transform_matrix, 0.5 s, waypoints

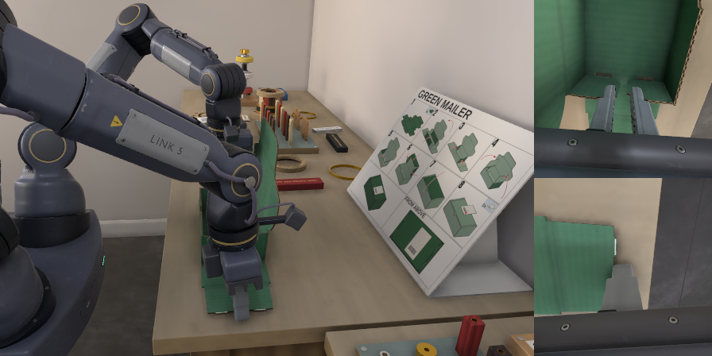R 434 -241 13, 9 0 -100, 11 -99 1, 0. L 437 98 64, 3 0 -100, -100 0 -3, 16. Base. Camera 372 -759 445, 16 91 -39, 99 -16 4
right matrix: 0.990 0.108 0.089 0.434 0.109 -0.994 -0.001 -0.241 0.089 0.011 -0.996 0.013; gripper: 0.000
left matrix: -0.004 -1.000 0.029 0.437 -1.000 0.004 0.003 0.098 -0.003 -0.029 -1.000 0.064; gripper: 0.016
base: 0.000 0.000 0.000

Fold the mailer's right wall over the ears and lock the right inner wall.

right matrix: 0.885 0.053 0.462 0.431 0.049 -0.999 0.021 -0.239 0.462 0.004 -0.887 0.016
left matrix: -0.006 -1.000 0.024 0.437 -1.000 0.006 -0.002 0.098 0.001 -0.024 -1.000 0.057; gripper: 0.019
base: 0.000 0.000 0.001
